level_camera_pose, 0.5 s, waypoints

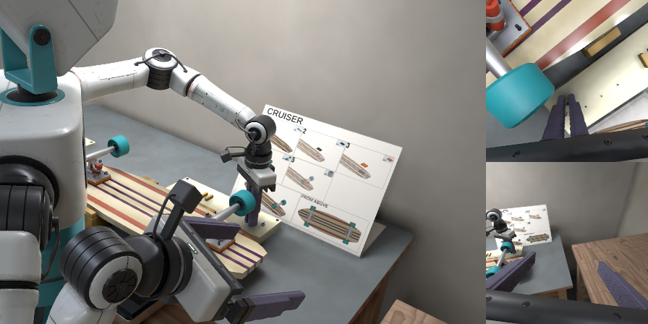R 59 415 530, 65 43 63, 62 19 -76, 128. L 81 703 1079, 0 100 0, -42 0 91, 9. Base. Camera 748, 4 44 90, 100 -8 0
R515604382565543563562519424128 L520676520500600500458500591009 B500500500

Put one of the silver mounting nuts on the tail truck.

L518645517502600501465500594008
